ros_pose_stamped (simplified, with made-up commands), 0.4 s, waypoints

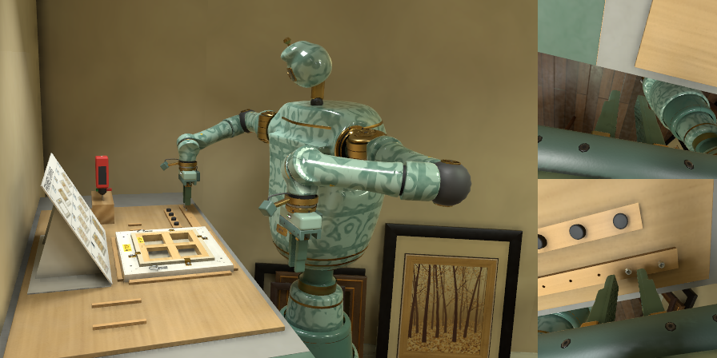R 261 -499 940, 0 0 -100, -17 -99 0, 26. L 358 391 1045, 0 0 -100, -16 -99 0, 21. Base. Camera 925 1208 1450, -50 -84 -22, -86 50 5
right_pose: {position: {x: 0.2609, y: -0.4986, z: 0.9397}, orientation: {x: -0.996, y: 0.086, z: -0.001, w: 0.002}}
right_gripper: {position: 0.0258}
left_pose: {position: {x: 0.3579, y: 0.3909, z: 1.0451}, orientation: {x: 0.997, y: -0.080, z: 0.000, w: 0.002}}
left_gripper: {position: 0.0207}
base: {forward: 0.0000, left: 0.0000, turn_left: 0.000}

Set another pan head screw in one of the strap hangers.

right_pose: {position: {x: 0.2626, y: -0.5003, z: 0.9186}, orientation: {x: -0.996, y: 0.089, z: -0.003, w: 0.000}}
left_pose: {position: {x: 0.3580, y: 0.3909, z: 1.0452}, orientation: {x: 0.997, y: -0.079, z: -0.002, w: 0.001}}
base: {forward: 0.0001, left: 0.0001, turn_left: 0.001}
